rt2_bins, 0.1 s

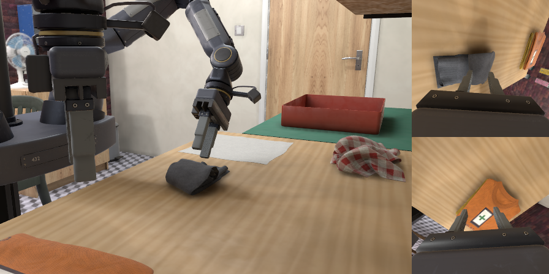R 529 -299 163, 0 0 -100, 77 -64 0, 60. L 462 117 72, 2 -61 -79, 1 -79 61, 36. Base. Camera 831 -595 281, -44 87 -22, 89 45 0

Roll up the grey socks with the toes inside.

0 128 128 128 128 128 128 116 128 120 132 152 126 124 141 128 128 128
